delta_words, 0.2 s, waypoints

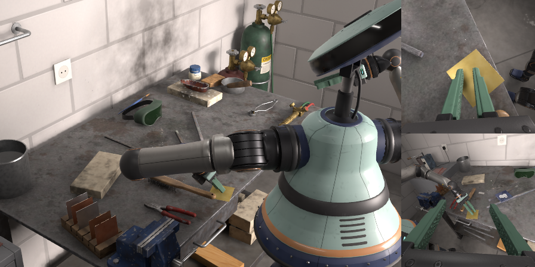R 390 709 1545, -92 38 0, 13 32 94, 80. L 98 1091 1517, 45 81 38, 64 0 -77, 16. Camera 1107, 2 50 86, 100 -3 0

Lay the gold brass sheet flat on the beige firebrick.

R right 0 L right 2 down 1 away 1
